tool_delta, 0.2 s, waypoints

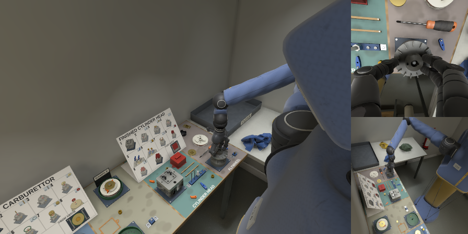R 232 932 922, 5 100 6, 70 -8 71, 55, tips 0 -39 176, 15 39 177, -15 39 178. Camera 1042, -2 59 81, 100 3 0

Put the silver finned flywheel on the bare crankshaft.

R501498515500500500485t500522494i500484497m500484497
